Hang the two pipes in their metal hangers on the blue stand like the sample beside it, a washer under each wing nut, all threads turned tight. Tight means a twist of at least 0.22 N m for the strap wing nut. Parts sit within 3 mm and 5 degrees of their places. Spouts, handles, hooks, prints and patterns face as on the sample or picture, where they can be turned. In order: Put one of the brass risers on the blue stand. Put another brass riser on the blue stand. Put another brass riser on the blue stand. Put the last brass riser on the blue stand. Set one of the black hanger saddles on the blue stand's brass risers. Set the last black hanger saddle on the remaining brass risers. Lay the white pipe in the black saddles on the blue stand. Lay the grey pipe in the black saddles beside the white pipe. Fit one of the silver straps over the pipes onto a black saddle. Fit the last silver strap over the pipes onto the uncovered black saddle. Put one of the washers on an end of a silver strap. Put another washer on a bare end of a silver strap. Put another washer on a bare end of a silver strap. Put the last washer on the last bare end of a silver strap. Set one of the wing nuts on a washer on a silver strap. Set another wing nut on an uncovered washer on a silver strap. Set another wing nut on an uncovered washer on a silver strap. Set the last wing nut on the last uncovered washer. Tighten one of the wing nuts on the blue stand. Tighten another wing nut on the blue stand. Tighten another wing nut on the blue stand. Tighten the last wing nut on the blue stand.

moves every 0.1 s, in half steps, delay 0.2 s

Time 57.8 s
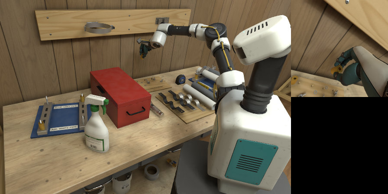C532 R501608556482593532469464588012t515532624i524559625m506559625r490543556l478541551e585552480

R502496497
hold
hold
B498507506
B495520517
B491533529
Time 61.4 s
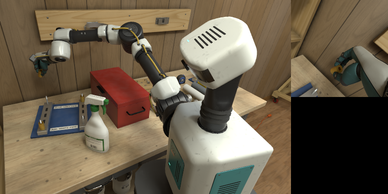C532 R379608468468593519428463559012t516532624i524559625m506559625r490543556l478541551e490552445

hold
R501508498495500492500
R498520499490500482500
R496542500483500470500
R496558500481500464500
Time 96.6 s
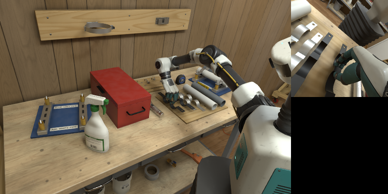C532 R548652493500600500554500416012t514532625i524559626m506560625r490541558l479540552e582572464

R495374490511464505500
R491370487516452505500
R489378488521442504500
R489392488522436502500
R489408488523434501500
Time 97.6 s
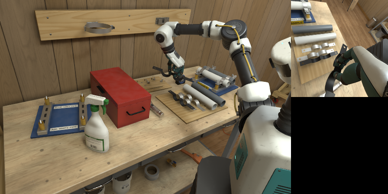C532 R543606490488597522596517480012t515532625i524559626m506560625r490542556l478542551e593542452

R495470492515466495500
R497482493511480498500
R499490497
hold
hold
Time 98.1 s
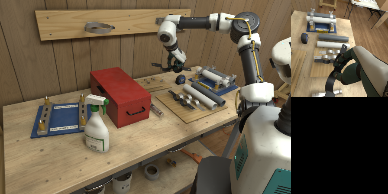C532 R541597489481593532598513517012t515532625i524559626m506560625r490542556l478542551e598534447

hold
hold
B504500506
Rt503518494i498489496m500493497r499501500 B511501516
B520503528
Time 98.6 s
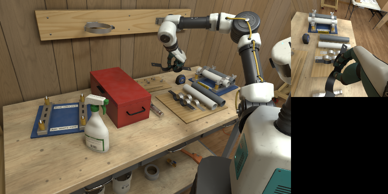C532 R541597489481593532597513518012t515532625i524559626m506560625r490542556l478542551e598534447

R489498498 B528504538
B535505547
B541507555
B545508561
B547508565
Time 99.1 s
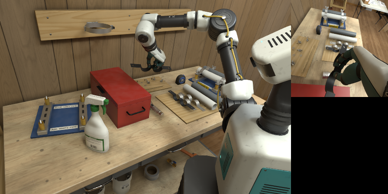C532 R509596483477593530594513530012t515532625i524559626m506560625r490543556l478542551e574534447

B548508567
B547508566
B545508563
B543507559
B538506552
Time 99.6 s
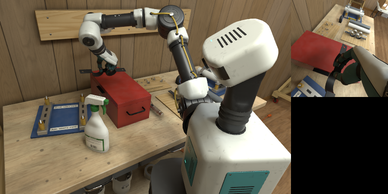C532 R452597460471593524585513552012t515532625i524559626m506560625r490543556l478542551e525534441

B531505543
B524504534
B517502523
B508501511
hold
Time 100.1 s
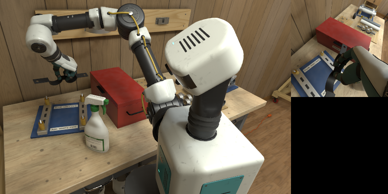C532 R417596436468593519575513565012t515532625i524559626m506560625r490543556l478542551e490534429

hold
hold
hold
hold
hold
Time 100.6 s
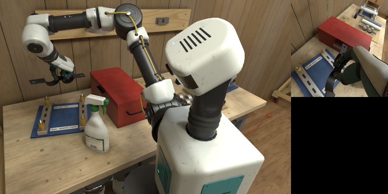C532 R416596435467593518574514566012t515532625i524559626m506560625r490543556l478542551e486534427

hold
hold
R494498501502490497500
R482504505504478491500
R465514511505462482500
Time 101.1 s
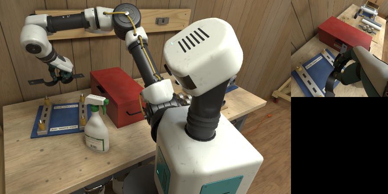C532 R415596434467593518574513566012t515532625i524559626m506560625r490543556l478542551e486534427

R451526514506450475500
R443538515507440474500
R439546518506434473500
R438554519503430473500t504519494i498489496
R437562521500428474500
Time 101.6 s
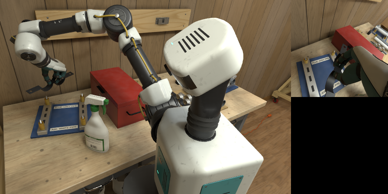C532 R404603437479597512545499589012t515532625i524559626m506560625r490543556l478542551e479535423

R438576522496428476500
R440588519495432478500
R450598515494442484500
R462600511495456490500
R480582506496472495500
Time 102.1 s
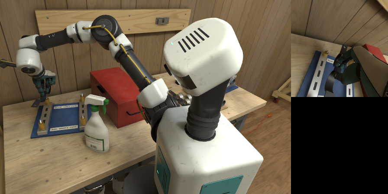C532 R390622442496600503489497599012t515532625i524559626m506560625r490543556l478542551e470543423

R492556502
R498524499499496502500
R504506498
R504496498
hold
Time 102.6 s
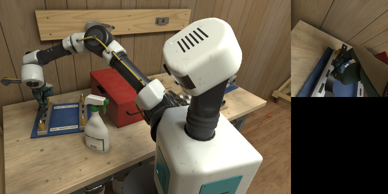C532 R385638444500600500472500596012t515532625i524559626m506560625r490543556l478542551e464552423

hold
hold
R504500498502502501500
R504506498502502504500
R504512498502504504500
R503512499
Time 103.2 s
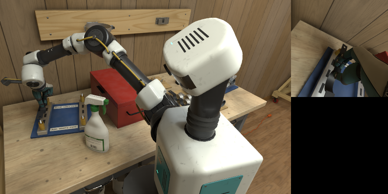C532 R385638444499600500472500596012t515532625i524559626m506560625r490543556l478542551e464552424

R503514499502502501500
R501516498
R504520498
R504520498
R504512498t503519494i498488496m500494498
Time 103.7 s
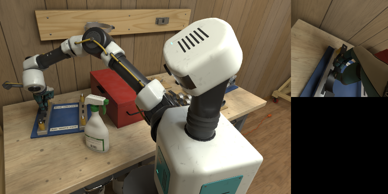C532 R385643444498600501474498597012t515532625i524559626m506560625r490543556l478542551e462553423

hold
hold
hold
Rt502514496i498491497m500495498
Rt501505499i499497499m500498499
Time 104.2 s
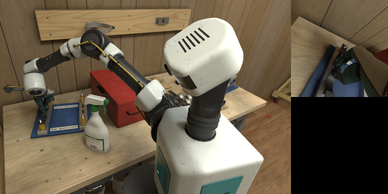C532 R385646444498600502474498597013t515532625i524559626m507560625r490543556l478542551e461555422

Rt500499500i500501500m500501500
Rt500497500i500503500m500503500
Rt500495500i500505500m500505500
Rt500494499i500509499m500507500r500498503l501498502
Rt500497499i500506499m500504500r501497504l501497503
Rt500499500r500498507l500499504
R503492499t500499500i500502500m500502500l500499503
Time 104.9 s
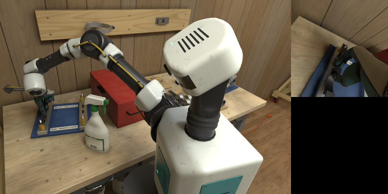C532 R385646444498600501474498597026t515526624i524567626m507567625r490542558l478540552e461555422

R503476499i500501500r500500504
R504454498l501500502
R510424492500496500500r500500502l501500502
R518400488500492500500
R530382476498486499500l500500502
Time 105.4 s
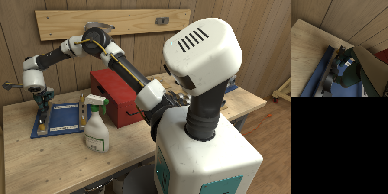C532 R385641444498600501474498597030t515525624i524569625m507569625r490540564l479539557e462553423

R543380466499480497500
R552392460499474497500l500500502
R553408458499472497500
R545432463499478497500
R533456474499484497500
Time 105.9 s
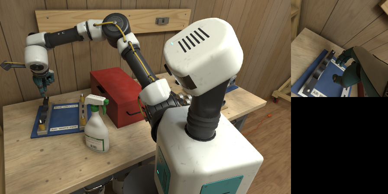C532 R394615437498600501459499591030t515525624i524569625m507569625r490540566l478539559e477542429

R518478483
R507490493498496499500
hold
hold
hold
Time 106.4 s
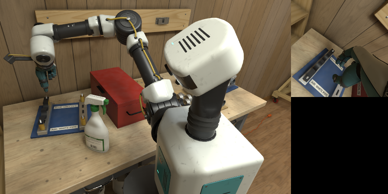C532 R399607432500600500450500587030t515525624i524569625m507569625r490540566l478539560e486540433

B495499494
B485499483
B474498470
B464497458
B455497447
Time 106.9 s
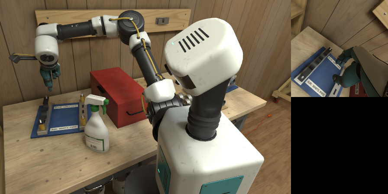C532 R404608438501600500453500588030t515525624i524569625m507569625r490540566l478539560e491540436

B447497437
B441497430
B437497426
B434498422
B432498420
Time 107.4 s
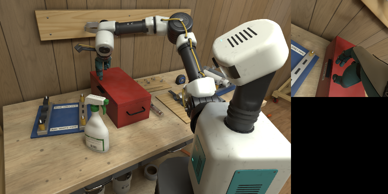C532 R457608472500600500473500596030t515525624i524569625m507569625r490540566l478539560e537540450

B433497421
B437497425
B442497431
B448498438
B455498447
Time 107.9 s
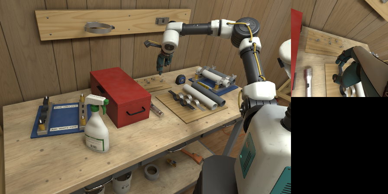C532 R533607497499600500501500600030t515525624i524569625m507569625r490540566l478539560e602540453

B464498458
B475498469
B486498482
hold
hold
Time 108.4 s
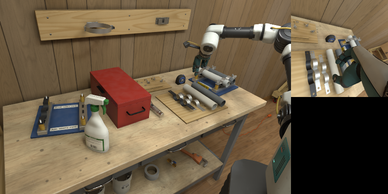C532 R579607500499600500518500598030t515525624i524569625m507569625r490540566l478539560e643540446

hold
hold
hold
hold
hold
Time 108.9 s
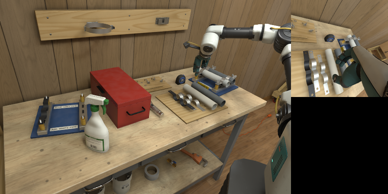C532 R578608501500600500518500598030t515525624i524569625m507569625r490540566l478539560e646540446

hold
hold
R494504498500490500500
R487512499500480500500
R477530499500464500500
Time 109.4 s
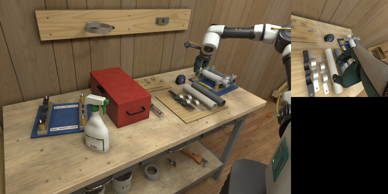C532 R578608501500600500518500598030t515525624i524569625m507569625r490540566l478539560e646540446

R468546501500452500500
R460568503500442500500
R457584503502436501500
R458602502502438501500
R463612502502444501500
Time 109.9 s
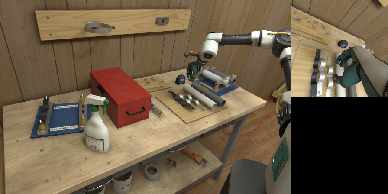C532 R571619502500600499482501598030t515525624i524569625m507569625r490540566l478539560e647546449

R473608502500460500500
R481596500501474503500
R491570496501486503500
R498548496
R501522498500498500500
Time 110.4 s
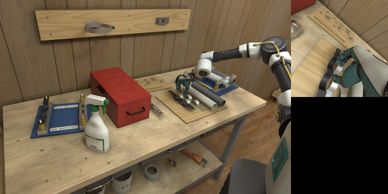C532 R564644503500600500448500585030t515525624i524569625m507569625r490540566l478539560e642556455

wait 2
R500496496
hold
R502502497
R504514498502500501500
R505522496
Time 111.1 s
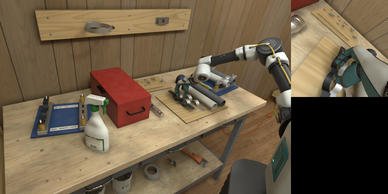C532 R564649503500600500446500584030t515525624i524569625m507569625r490540566l478539560e639558456

R503522495
R500514496
R501506498
hold
R502496497
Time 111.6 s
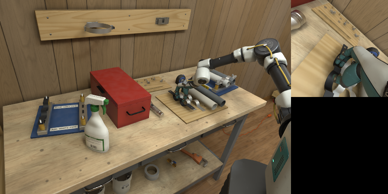C532 R564654503500600500446500584030t515525624i524569625m507569625r490540566l478539560e637559457

Rt500504500i500495500m500495500
hold
Rt500504500i500495500m500494500
Rt500504500i500495500m500494500
Ri500495500m500494500
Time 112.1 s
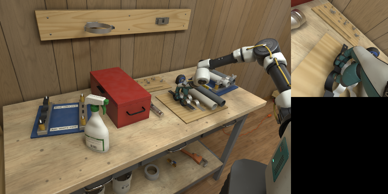C532 R564654503500600500446500584022t515528624i524565625m507565626r490540566l478539560e637559457

Rt500503500i500495500m500494500
Rt500499500i500494500m500499499
Rt500503499i499498499m500498498
Rt501511497i499497498m499495497r500500498l500500498
Rt502518495i498495497m499492497r500500497l501500497
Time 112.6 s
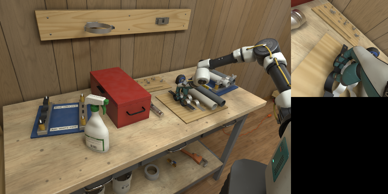C532 R564654503500600500446500584015t515529625i525559626m507560626r490540566l478539560e637559457

Rt502518495i499493498r500500497
Rm500492497r500500497l501501497
Rt501516495r500500497
Ri498492497l501501498
Rr500501497l500500498
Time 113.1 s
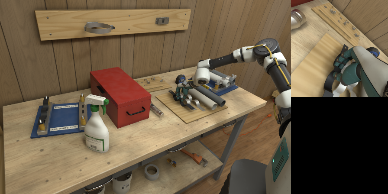C532 R564654503500600500446500584012t515532624i524559625m507559625r490540562l479540556e637559457

R500494496
R500476496r500501497l500500498
R502452497
R503418499
R503392499500502500500r500501499l500501499
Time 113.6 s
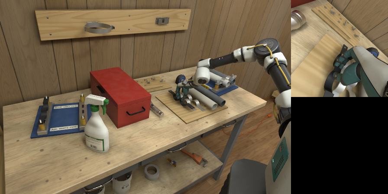C532 R564652503500600500446500584012t515532624i523559625m507559625r490541558l479540553e637559457

R502372504500508500500
R506362509500516500500
R511358516500524500500i499493498m499491496r499501499l500501499
R512360522500530500500
R514370526500536500500
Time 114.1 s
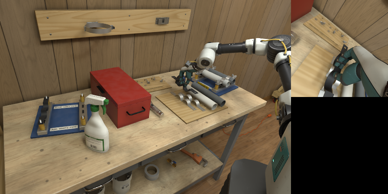C532 R565625505500600500453500588012t515532624i523559625m507559625r490542557l478541552e646553454

R515384529500538500500
R514412523500534500500
R510438518500526500500
R506468509
hold
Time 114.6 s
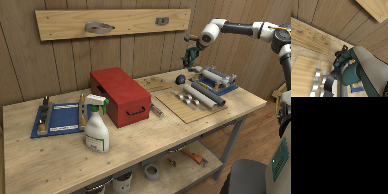C532 R568599512499600500479500598012t515532624i524559625m507559625r490543556l478542551e643541447

R502494497501500498500
hold
hold
B502501502
R502496497 B507504509
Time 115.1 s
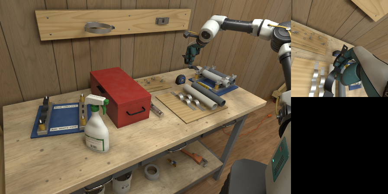C532 R569596513500600500483500598012t515532624i524559625m507559625r490543556l478542551e641539446

B515508520
B524513531
B531517540
B537521548
B541524555
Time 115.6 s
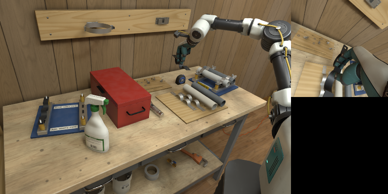C532 R550596508500600500476500597012t515532624i524559625m507559625r490543556l478542551e629539446

B545526559
B547528562
B547528562
B545527560
B543526557
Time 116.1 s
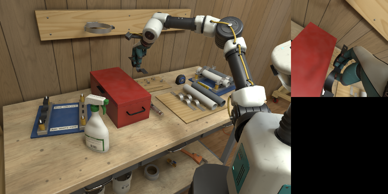C532 R488597486500600500456500590012t515532624i524559625m507559625r490543556l478542551e581539442

B539523552
B534520545
B527515536
B520511526
B512506517
